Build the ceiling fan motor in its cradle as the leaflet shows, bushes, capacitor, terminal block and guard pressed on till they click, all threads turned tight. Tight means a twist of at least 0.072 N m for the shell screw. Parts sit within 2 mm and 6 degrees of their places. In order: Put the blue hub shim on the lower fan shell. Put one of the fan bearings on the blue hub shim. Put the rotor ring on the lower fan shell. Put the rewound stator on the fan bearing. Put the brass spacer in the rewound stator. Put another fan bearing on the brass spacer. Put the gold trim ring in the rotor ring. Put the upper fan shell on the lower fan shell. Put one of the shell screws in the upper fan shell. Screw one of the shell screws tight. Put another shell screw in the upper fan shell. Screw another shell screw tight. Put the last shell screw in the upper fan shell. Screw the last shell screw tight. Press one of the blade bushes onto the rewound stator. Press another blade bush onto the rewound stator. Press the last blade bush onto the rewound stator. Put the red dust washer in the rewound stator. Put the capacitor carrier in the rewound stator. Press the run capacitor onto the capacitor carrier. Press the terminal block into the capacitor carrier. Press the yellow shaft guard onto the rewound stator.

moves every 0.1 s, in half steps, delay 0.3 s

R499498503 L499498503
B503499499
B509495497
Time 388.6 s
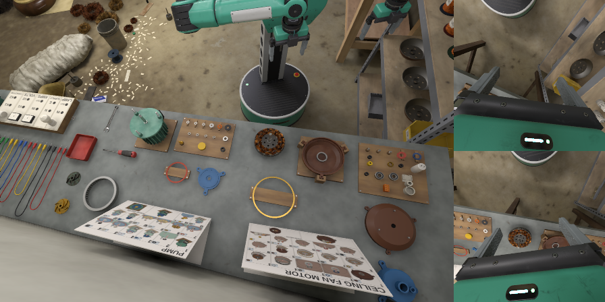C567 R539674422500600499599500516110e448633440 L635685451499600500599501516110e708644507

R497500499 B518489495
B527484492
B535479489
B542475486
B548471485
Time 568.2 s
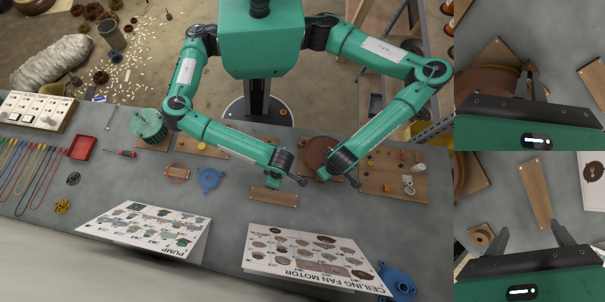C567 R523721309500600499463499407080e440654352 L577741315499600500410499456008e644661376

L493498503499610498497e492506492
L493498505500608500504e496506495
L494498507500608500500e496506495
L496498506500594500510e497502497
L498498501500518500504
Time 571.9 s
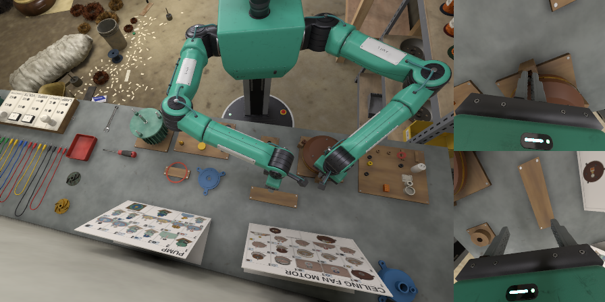C567 R523721309500600499463499407080e440654352 L575741316500600500429500570008e643662375

hold
L498496501
L498490501
L499476503
L508442508500510500500
L519414514500520500500
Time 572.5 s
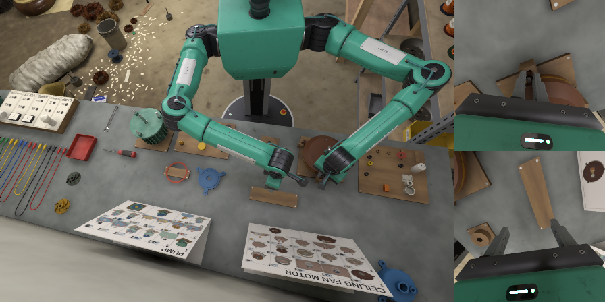C567 R523721309500600499463499407080e440654352 L576741316500600500429500570014e643662375

L542416528499526498500e534468540
L564434541499530498503e550478559
L581466549500530500500e560500573
L589494554500530500500e560518577
L590516556502530499500e553524576
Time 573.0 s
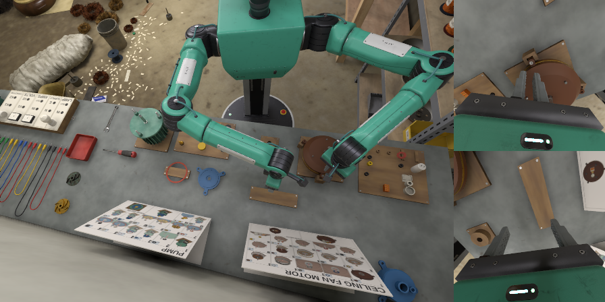C567 R523721309500600499463499407080e440654352 L582724320500600499441500580015e651656385

L588528555502530499500e550528579
L582536553500530500500e544528579
L582542553500530500500
L582546551502530499500
L578550548502528499500
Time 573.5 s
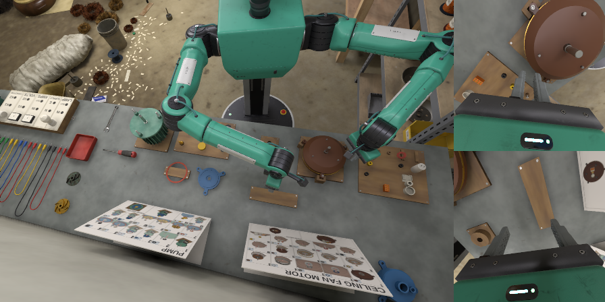C567 R523721309500600499463499407080e440654352 L607726334499600499466500594017e667662408

L568550543499524498500
L559548538499520498500
L545538529
L527528519500502500500
L510514509
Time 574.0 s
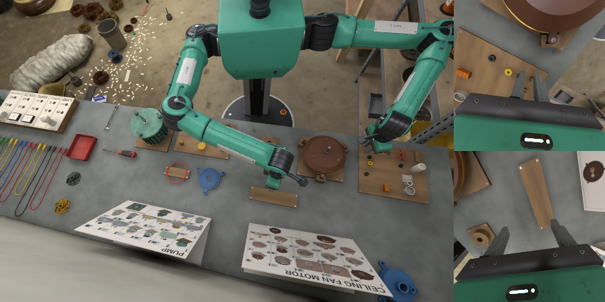C567 R523721309500600499463499407080e440654352 L628740347500600500491500600017e674670428

L502502504
hold
hold
hold
L498510501
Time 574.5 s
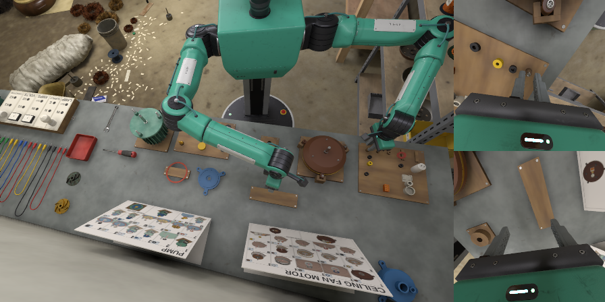C567 R523721309500600499463499407080e440654352 L633746350500600500494500600017e674671432

L498522501
L498522501
L498514501
hold
L498500501
L498498501500500500483
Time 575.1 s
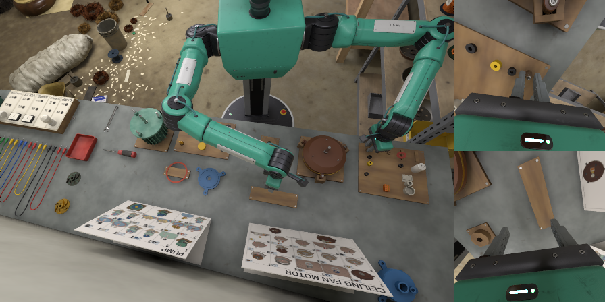C567 R523721309500600499463499407080e440654352 L633750350500600500494500600017e674671430

hold
hold
hold
hold
hold
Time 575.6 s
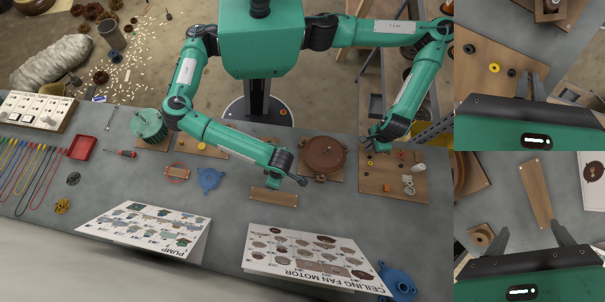C567 R523721309500600499463499407080e440654352 L633751350500600500494500600008e674671430

hold
hold
L496496502
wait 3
L499480503
L493462503499502498500
L466448507499510498500
L437442511502518499500
L421442513502524499500e493482466
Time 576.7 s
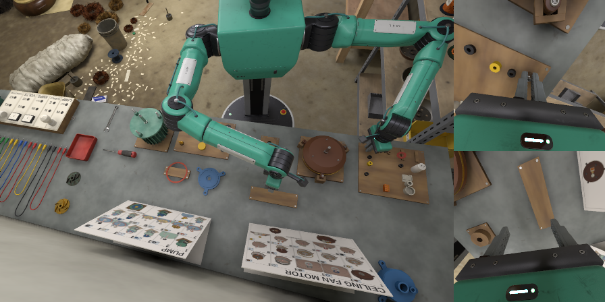C567 R523721309500600499463499407080e440654352 L633749350500600500494500600008e674671430

L415448514500528500500e490478459
L413452514500530500500e486480451
L414456516501530502500e483476449
L411458515501528502500e482472445
L409458516500528500500e476474436
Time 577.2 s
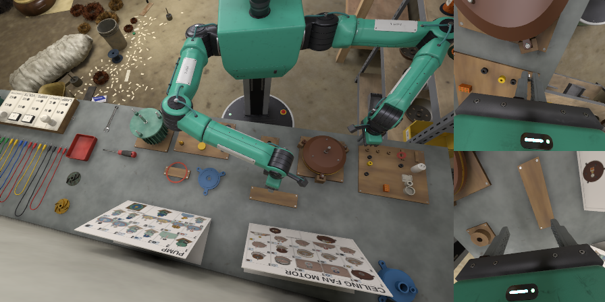C567 R523721309500600499463499407080e440654352 L615734353501600499515501599008e672667423

L409464516500530500500e473478433
L408468514501528502500e464472428
L407474515501528502500
L405482516500528500500
L405500517500528500500
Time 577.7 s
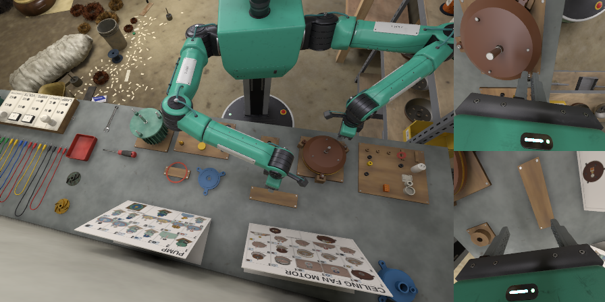C567 R523721309500600499463499407080e440654352 L590723356500600500542500591008e665659406

L409518516500528500500e440488419
L430548514501522502500e452504436
L454568510501514502500
L479560507
L494536502
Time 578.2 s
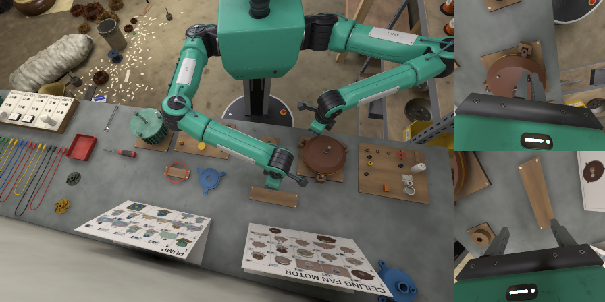C567 R523721309500600499463499407080e440654352 L565724359501600500564500577008e651655385

L499514503
hold
hold
hold
L498506501
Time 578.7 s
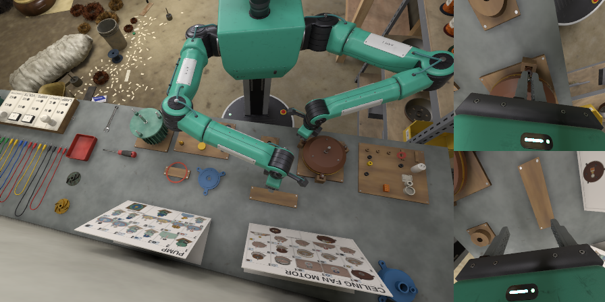C567 R523721309500600499463499407080e440654352 L562735360500600500567500575008e649660381

L498512501
L498512501
L498508501
L498504501
L498504501
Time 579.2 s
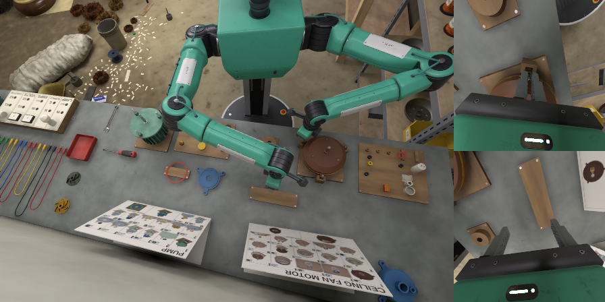C567 R523721309500600499463499407080e440654352 L561737360500600500567500575008e649661381

L499508503
L499510503
L499506503
L498504501
L498504501
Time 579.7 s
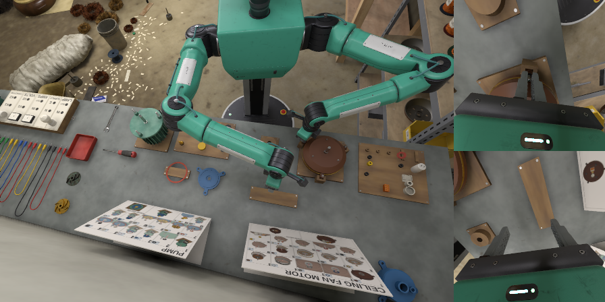C567 R523721309500600499463499407080e440654352 L562740360500600500567500575008e649662380

L499502503498508501500
L502500504500546500500e500494500
L502500506500586500500
L504500505500604500500
L503500503500592500510
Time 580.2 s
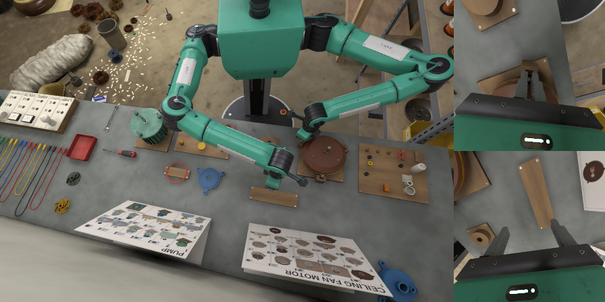C567 R523721309500600499463499407080e440654352 L562741360500600500577500564008e649662381

L499500503499518498504e498494496
L496500502499436498500
L496498500502398499500
L494496500500398500500e493504494
L494498502500436500500
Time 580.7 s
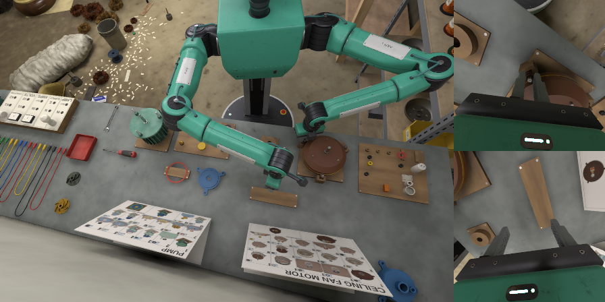C567 R523721309500600499463499407080e440653352 L562741360500600499594500534012e649662381

L496498502500476500500
hold
hold
hold
hold
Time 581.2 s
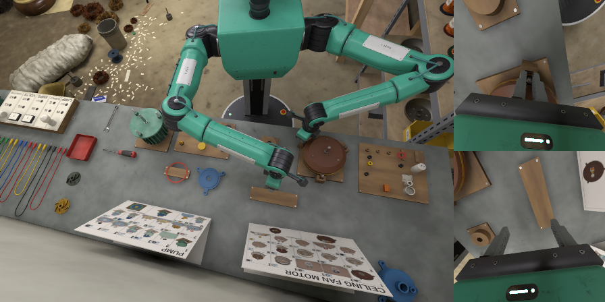C567 R523721309500600499463499407080e440654352 L561741360500600500566500575012e648662380

L496498500500456500500
L495498498500410500500
L496498495500394500500e493502494
L498498494500408500495
L498498501500482500500
L500498504499564498500
L501498508499602498500e502492499
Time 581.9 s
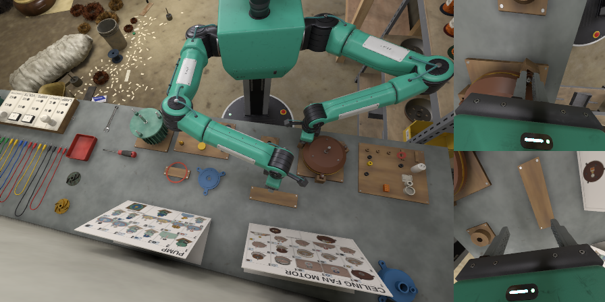C567 R523721309500600499463499407080e440654352 L561741359500600500510500600011e648663380

L501498508500608500497e501492502
L503498507500608500500e503492503
L504498505500608500500
L504498505500608500500
L503498503500594500504
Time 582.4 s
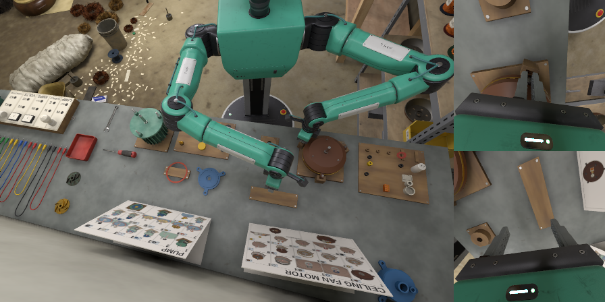C567 R523721309500600499463499407080e440654352 L561741360500600500568500573008e648662380

L499498503500518500500e497498499
L494498500500436500500
L493498499500398500500
L493498499500392500500e493502494
L495498498500392500500
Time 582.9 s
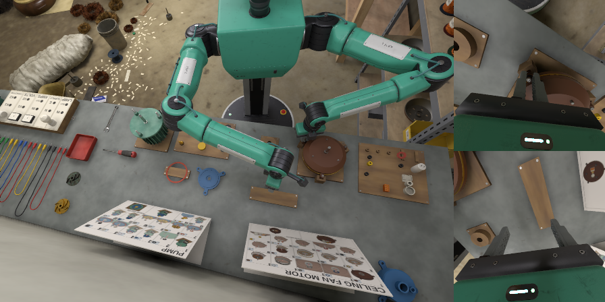C567 R523721309500600499463499407080e440654352 L562741360500600500597500526012e649662381

L494498496500390500500
L496498495500392500500e496506495
L497498497500408500495
L498498501500482500500
L500500506500564500500e500498500
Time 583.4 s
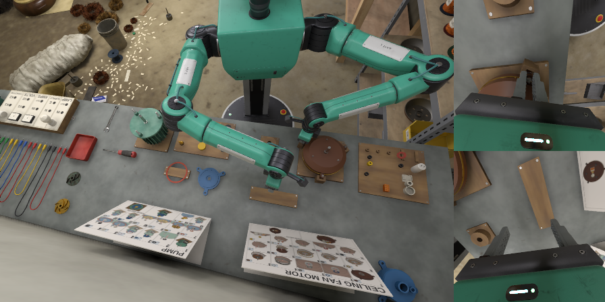C567 R523721309500600499463499407080e440654352 L561741359500600500528500596012e648663380

L501498508500602500497
L501498508499608498500e502492499
L503498507500608500500e501494502
L504498505500608500500e502496504
L504498505500608500500
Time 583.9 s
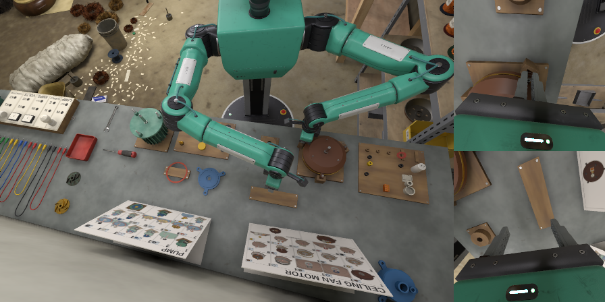C567 R523721309500600499463499407080e440654352 L561741360500600500552500586008e648662380

L503498503500594500504
L501498502500518500500e495496498
L496498500499436498500
L491498499499400498500
L491500499500392500500e495506493
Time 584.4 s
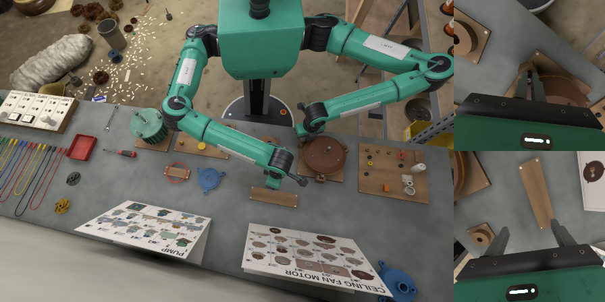C567 R523721309500600499463499407080e440654352 L562741360499600500599501513012e649662381

L495498498500392500500e493502494
L496498495500390500500
L496498495500392500500
L497498497500406500495e497506497
L498498501498482501500
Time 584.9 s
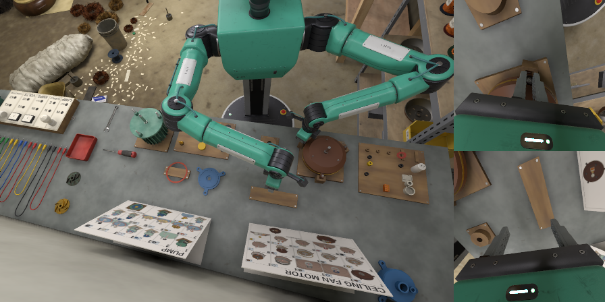C567 R523721309500600499463499407080e440654352 L561741359500600500548500588012e648663380

L498498505498564501500
L501498508499602498500e499492498
L501498508499610498497e497490499
L503498507500608500500e502494504
L503498507500608500500e504500505
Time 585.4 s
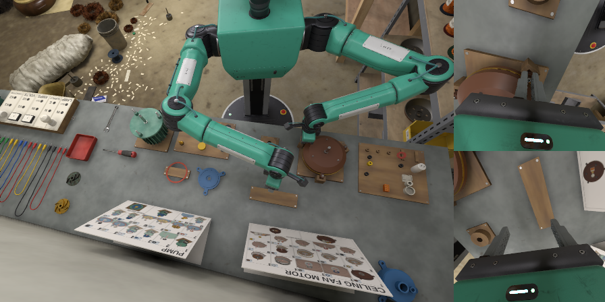C567 R523721309500600499463499407080e440654352 L561741359500600500523500597008e648664380

L504498505500608500500e503494503
L504498505502594499504
L499498503502518499500
L494498500500436500500
L493498499499398498500e492504492
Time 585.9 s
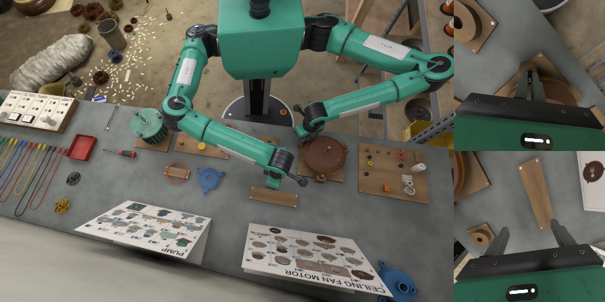C567 R523721309500600499463499407080e440653352 L562741360500600500598501522008e649661381

L494498500499398498500
L496498500500436500500
hold
hold
hold
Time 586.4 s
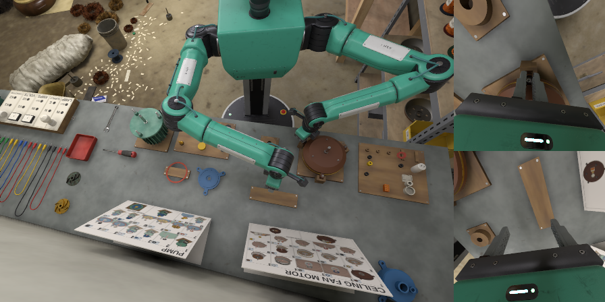C567 R523721309500600499463499407080e440654352 L561741360500600500569500572012e648663380

L496498500500454500500
L494498496500408500500e493502494
L496500495500394500500
L497498497499408498495
L499498503499484498500e498498496
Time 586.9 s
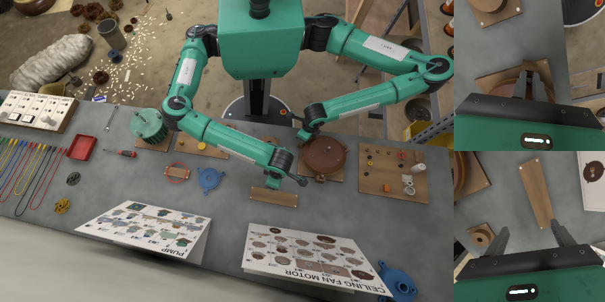C567 R523721309500600499463499407080e440654352 L561741360500600500547500588012e648663380

L498498505498564501500
L501498508500600500500
L501498508500608500500e501496502
L503498507500610500497e502490504
L504498505500608500500e502494504
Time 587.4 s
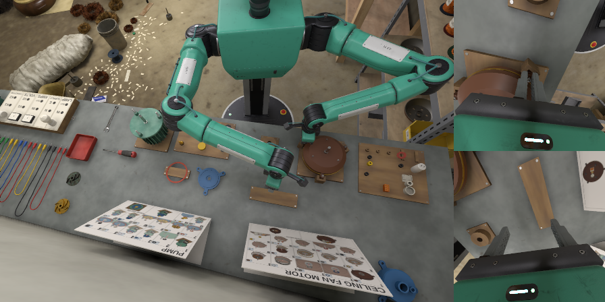C567 R523721309500600499463499407080e440654352 L561741359500600499533501594008e648663380

L504498505500608500500
L503498503500594500504
L499498503500518500500
L494498500499436498500e492498490
L493498499499398498500
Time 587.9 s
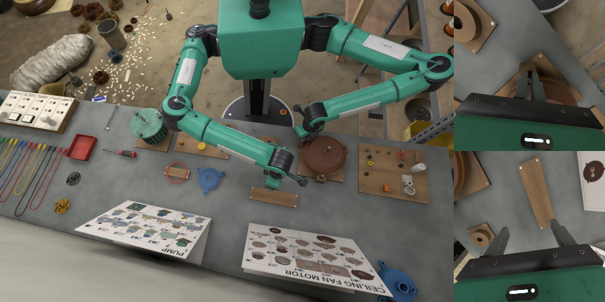C567 R523721309500600499463499407080e440654352 L562741360499600500598501521008e649662381

L493498499500390500500
L495500498500392500500e496506495
L496498495500392500500
L496496495500392500500e497502497
L497498497500406500495
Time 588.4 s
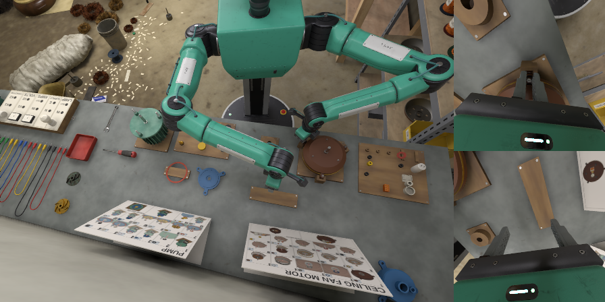C567 R523721309500600499463499407080e440654352 L561741360500600500564500577012e648663380

L496498502500484500500
L498498505498564501500e500498500
L499498509498602501500
L501498508500608500497
L503498507502608499500e501494502
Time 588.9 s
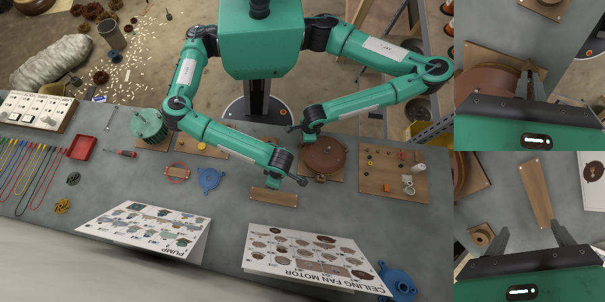C567 R523721309500600499463499407080e440654352 L561741359500600500507500600009e648663380

L502498506500608500500e501490502
L504498505500608500500
L503498503500594500504
L499498503500518500500
L494498502499436498500e492502492
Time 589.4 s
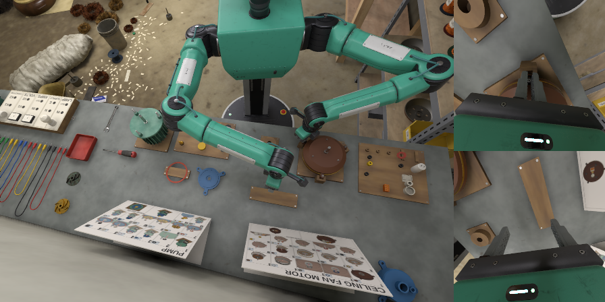C567 R523721309500600499463499407080e440654352 L562741360500600500592500540008e649662381

L493498499499398498500
L492498497500392500500e495502493
L495498498500392500500
L495498498500392500500e496502495
L496500495500392500500
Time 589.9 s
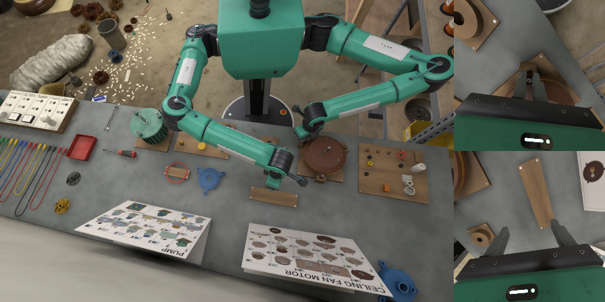C567 R523721309500600499463499407080e440654352 L562741360500600499585500553012e648662380

L498498494500406500495
L498498501498482501500
L499498507498564501500e500492500
L501498508500602500500
L501498508500610500500
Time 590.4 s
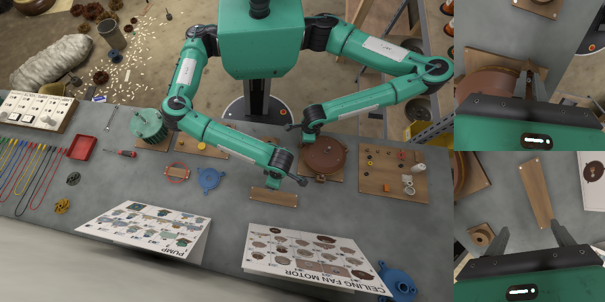C567 R523721309500600499463499407080e440654352 L561741359500600500501500600009e648664380

L503498507500608500497
L502498506500608500500e498494501
L504498505499608498500
L503498503499594498504
L499498503500518500500
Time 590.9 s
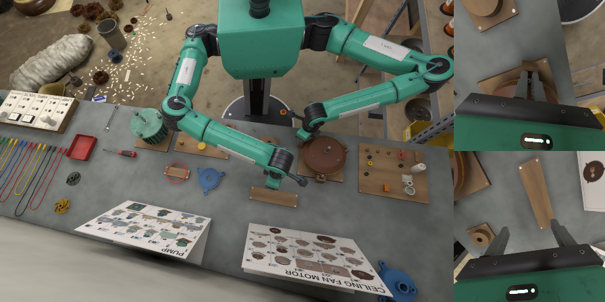C567 R523721309500600499463499407080e440654352 L562741360499600500582501558008e649662381

L494498502500436500500e496498495
L494498500500398500500
L493498499500400500500
L496498500500438500500
L498498501500476500500
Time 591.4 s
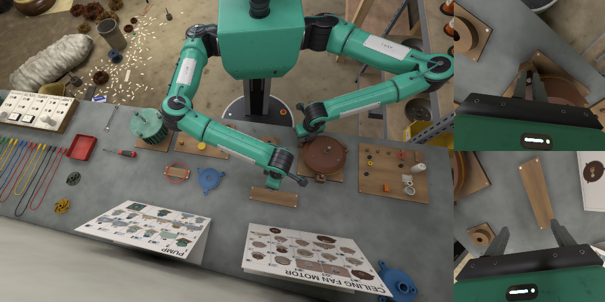C567 R523721309500600499463499407080e440654352 L562741360500600499590500544012e649662380

L498498501500496500500
hold
L496498502500494500500
L496498500500454500500e493494494
L497500497500414500500
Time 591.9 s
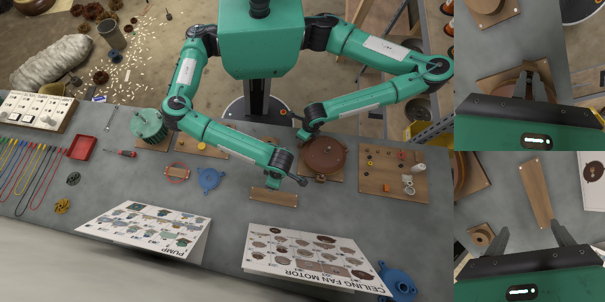C567 R523721309500600499463499407080e440654352 L561741360500600500566500575012e649663380

L496500495500396500500
L498500496500408500495
L498498501499482498500e498496496
L499498507499564498500
L499498507500602500500
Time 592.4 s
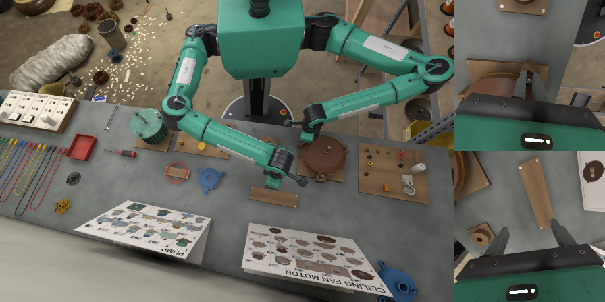C567 R523721309500600499463499407080e440654352 L561741359500600500510500600012e648664380

L501498508500608500500e503494503
L502498506500608500497e503490503
L502498506500610500500
L504498505500610500500
L503498503500594500504
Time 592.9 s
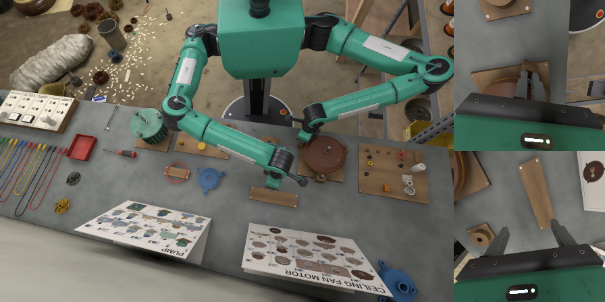C567 R523721309500600499463499407080e441654352 L561741360500600500560500580008e648663380

L498498501500516500500e497496499
L494498500500434500500
L491496499500398500500
L493496499500392500500e495504493
L495498498500392500500
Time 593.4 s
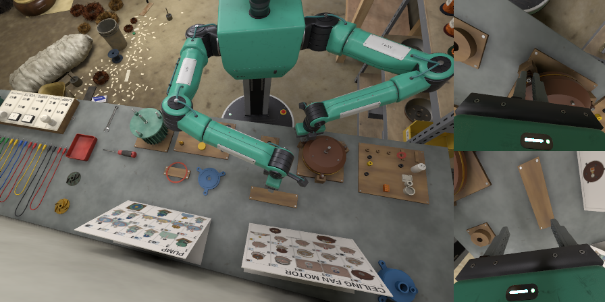C567 R523721309500600499463499407080e440654352 L562741360500600500597500526012e649662381

L496500495500392500500
L496500495500392500500e496504495
L497498497500406500495
L498498501500482500500
L500498504500564500500
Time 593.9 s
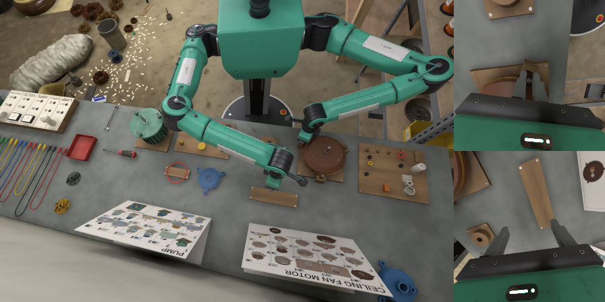C567 R523721309500600499463499407080e440654352 L561741359500600500529500596012e648663380

L500498506499602498500e499494498
L503498507499608498497
L502498506500610500500e501492502
L504498505500610500500
L503498503500608500500
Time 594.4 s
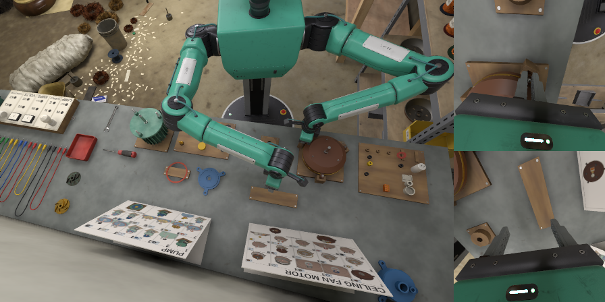C567 R523721309500600499463499407080e440654352 L561741359500600500543500590008e648663380

L503498503500592500504e503494503
L500498500500518500500
L494498500500436500500
L491498499500398500500e495502493
L493498499499392498500
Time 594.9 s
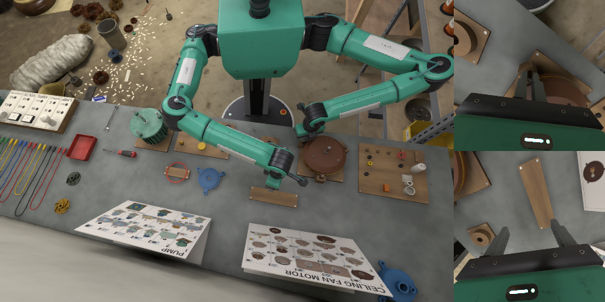C567 R523721309500600499463499407080e441654352 L562741360500600500599500514012e649662381

L495498498499392498500
L495498498500392500500
L496498495498392501500e499502498
L497498497498406501495
L498498501500482500500
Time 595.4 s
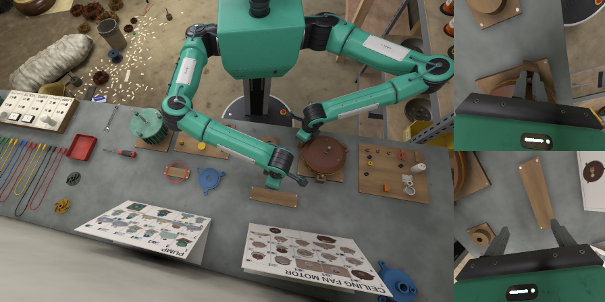C567 R523721309500600499463499407080e440653352 L561741359500600500547500588012e648663379

L500498504500564500500
L500498506500602500500e500492500
L501498508500610500497
L502498506499610498500
L504498505500608500500
